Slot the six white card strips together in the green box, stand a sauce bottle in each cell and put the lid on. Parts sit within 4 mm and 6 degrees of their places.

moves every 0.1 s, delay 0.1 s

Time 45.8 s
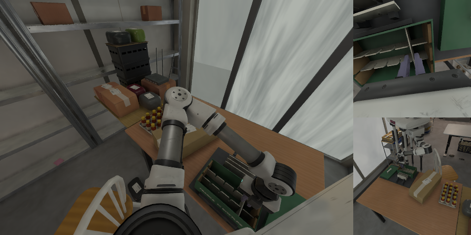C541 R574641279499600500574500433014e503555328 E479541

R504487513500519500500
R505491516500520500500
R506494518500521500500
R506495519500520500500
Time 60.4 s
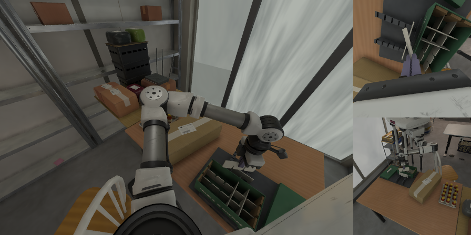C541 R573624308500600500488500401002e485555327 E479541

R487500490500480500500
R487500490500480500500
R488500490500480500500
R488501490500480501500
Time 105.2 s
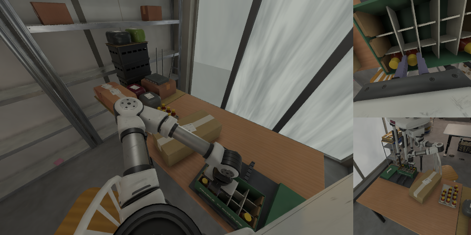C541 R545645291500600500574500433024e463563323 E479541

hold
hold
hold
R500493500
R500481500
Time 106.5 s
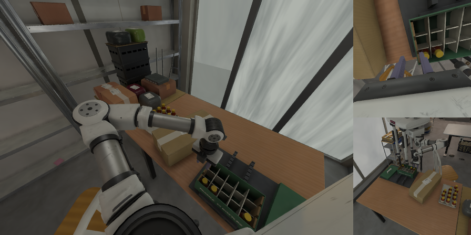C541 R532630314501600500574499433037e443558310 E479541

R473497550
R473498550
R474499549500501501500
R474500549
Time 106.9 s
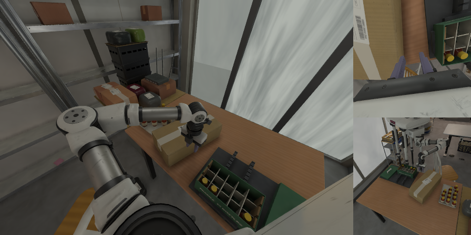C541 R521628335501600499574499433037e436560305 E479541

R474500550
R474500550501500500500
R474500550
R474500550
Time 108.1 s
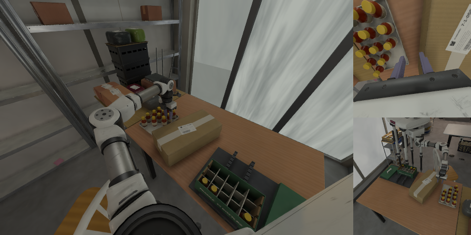C541 R488630397501600499574499432037e448568316 E479541

R481518539
R488520525
R495516512
R499509505
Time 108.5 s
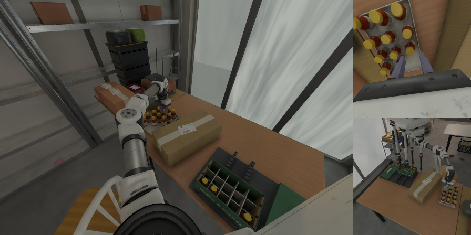C541 R480636412501600499574499432037e462574324 E479541

hold
hold
R500499500
hold
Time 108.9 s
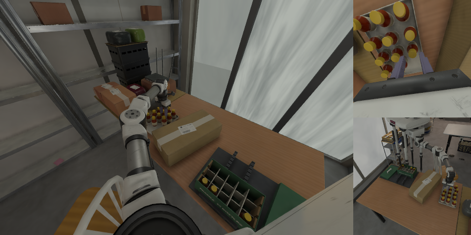C541 R479639413500600500574500432037e464576325 E479541

hold
hold
R500509500
R500519500
R500524500
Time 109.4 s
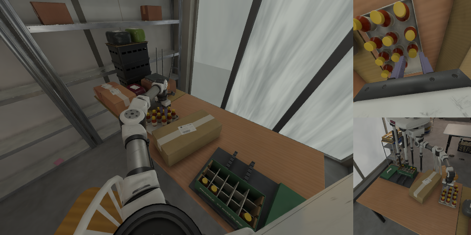C541 R479639414500600500574500432037e463576325 E479541

R500522500500501500484
R501514500
R501506500500500500500
hold
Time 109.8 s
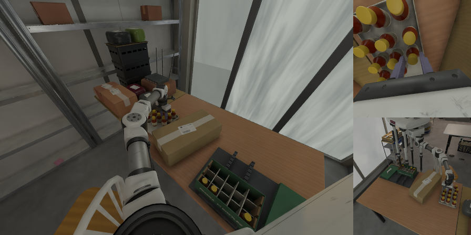C541 R479648413500600500573500432037e464581325 E479541

hold
hold
R500478499
R500456499500500500496
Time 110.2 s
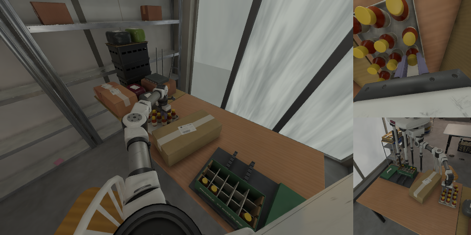C541 R479648414500600500573500432024e464581325 E479541

R501442497
R504445492
R510449483
R515455474
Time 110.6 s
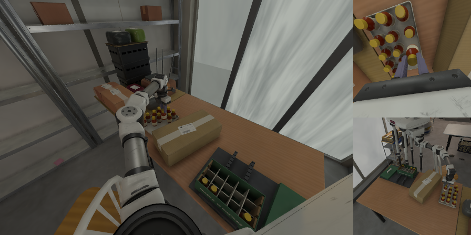C541 R480628412500600500573500432024e462570324 E479541

R519464464
R523474458
R526484454
R528491452e476490481
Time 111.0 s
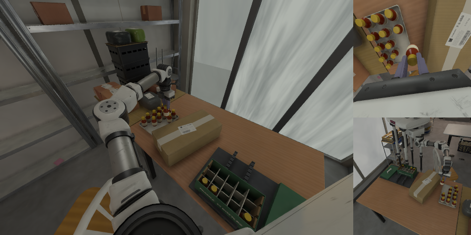C541 R488613399500600501573501432024e451560316 E479541

R528496451e479496484
R528499450e483496486
R529501450e487493487
R529501450e490492489
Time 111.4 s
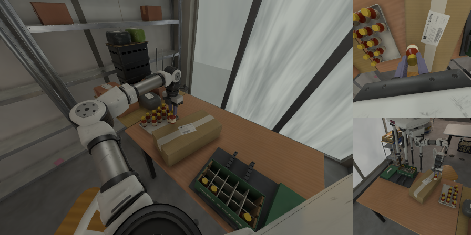C541 R499611379500600501573501432024e442557309 E479541

R529500451e492492490
R528500451e495494493
R528501450499499500500
R529501450
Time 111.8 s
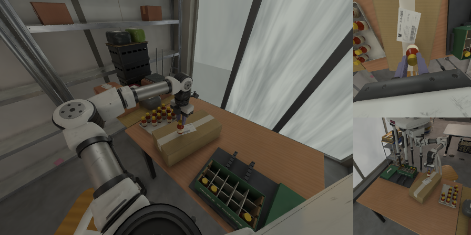C541 R511611359500600500573500432024e438553305 E479541

R529500451
R529500451
R528500451
R528501451e510495506
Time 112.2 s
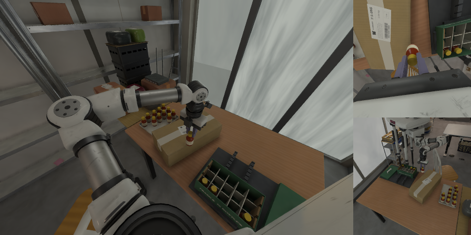C541 R522611338499600500574501433024e439550304 E479541

R528501451e512509514
R528502451e517510518
R528502452
R528503452
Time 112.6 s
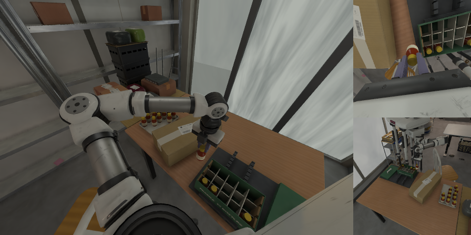C541 R534611318499600500574500433024e444551308 E479541

R528505451e531492517
R528507452e537506524
R527510453e542510526
R525513457
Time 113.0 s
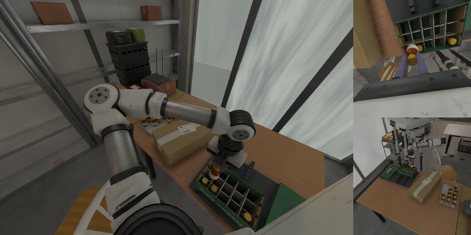C541 R545613298499600500574500433024e457548316 E479541

R519515468
R511515480
R505510492
R501504498500500499500
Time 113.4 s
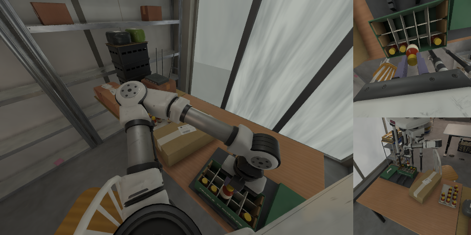C541 R553619284499600500574500433024e473549323 E479541

hold
hold
hold
R500504500
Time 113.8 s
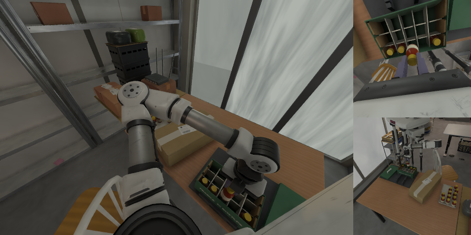C541 R553620283500600500574500433024e473549323 E479541

R500507500
R500511499
R500514499
R500520500
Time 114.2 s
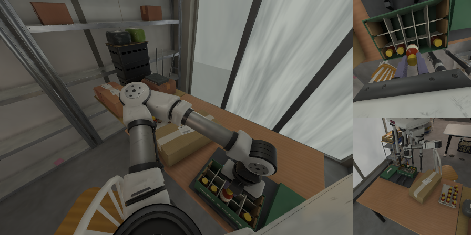C541 R553624283500600500574500433024e474550323 E479541

R500526500
R500531500
R500532500
R500530500
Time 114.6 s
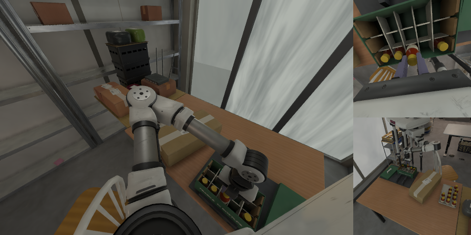C541 R553635283500600500574500433024e476554325 E479541

R499527500
R500519500
R500510500
R500503500
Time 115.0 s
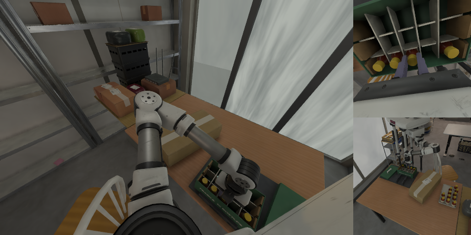C541 R553645283500600500574500433024e479560327 E479541

hold
hold
R500501500499500500510
hold
hold
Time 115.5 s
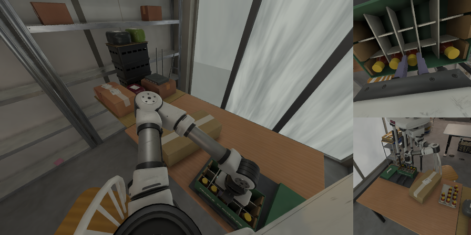C541 R553645283500600500574500433024e479560327 E479541

R500501500
hold
hold
R500493500
R500481500
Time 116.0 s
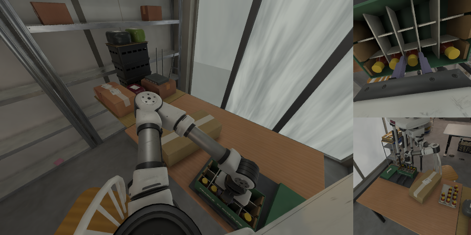C541 R553646283500600499574500433034e479560327 E479541

R494471508500500500503
R483468523
R474473536e445493479
R468482543
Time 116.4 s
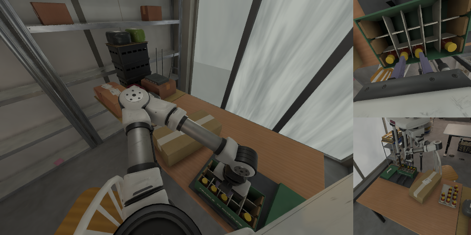C541 R549634289500600499574499433037e471555324 E479541

R466490546
R465493547
R466495547
R465497548501500501500
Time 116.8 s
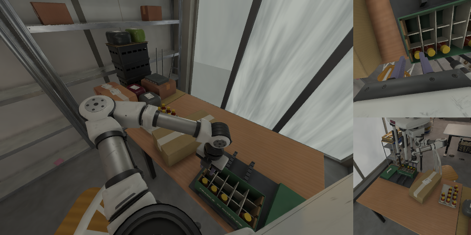C541 R535629308501600499574499433037e448555313 E479541

R465498548
R465498548
R466499548
R466500548
